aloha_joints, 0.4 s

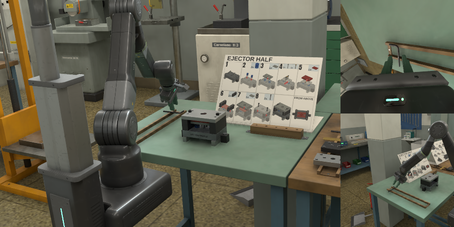R joints -22 42 90 0 17 -73, 639 163 60, 47 19 -86, -87 -4 -49, 26. Torso joints 456. Base. Camera -932 -913 652, 78 54 -31, 55 -83 -8
[-0.383, 0.725, 1.578, 0.001, 0.301, -1.276, 0.24, 0.456, 0.000, 0.000, 0.000]

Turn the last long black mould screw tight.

[-0.380, 0.537, 1.642, 0.010, 0.427, -1.285, 0.53, 0.456, 0.000, 0.000, 0.000]
